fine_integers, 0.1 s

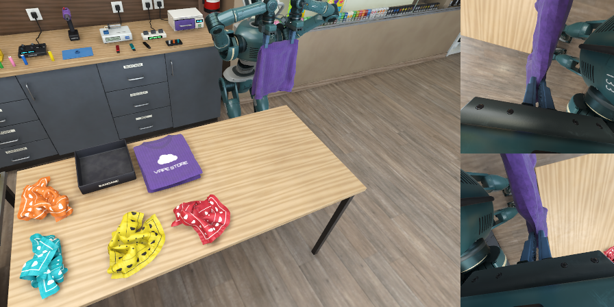R 285 -92 416, 7 -1 -100, 100 0 7, 6. L 280 88 413, 7 0 -100, -100 0 -7, 7. Base. Camera 1553 -969 1102, -61 34 -72, 43 90 6
28457,-9209,41574,21850,21756,686,648,28020,8833,41274,-21809,21822,-772,665,0,0,0

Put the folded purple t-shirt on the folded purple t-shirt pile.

28445,-9275,41617,21840,21764,690,667,28014,8805,41300,-21815,21805,-760,635,262,-2502,3
